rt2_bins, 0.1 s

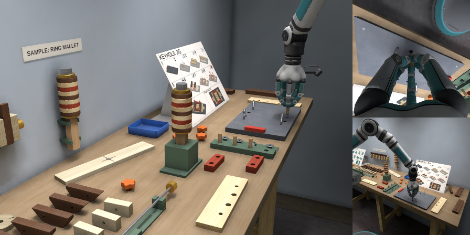R 409 -441 918, -1 0 -100, 51 86 0, 6, tips 0 -9 146, 10 -3 146, 7 10 147, -7 10 147, -10 -3 147. Base. Camera 206 933 1309, 42 -85 -32, -90 -44 -1

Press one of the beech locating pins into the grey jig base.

0 128 127 126 128 128 128 243 128 128 128 128 128 128 128 128 128 128 128 128 128 128 128 128 128 128
